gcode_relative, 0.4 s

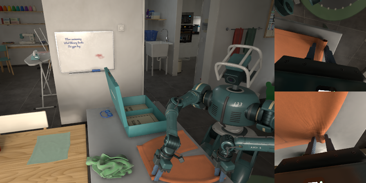R 662 -89 797, 28 -21 -94, 50 87 -5, 29. L 433 135 793, -2 -5 -100, 50 87 -5, 29. Base. Camera 1260 404 1550, -65 -67 -36, -72 69 0

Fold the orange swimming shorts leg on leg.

T1 G91 G1 X-2.9 Y-6.2 Z0.3 A-0.1 B-0.2 C0.0 S17.4
T2 G91 G1 X-3.6 Y-6.4 Z0.3 A0.1 B0.3 C0.0 S17.1
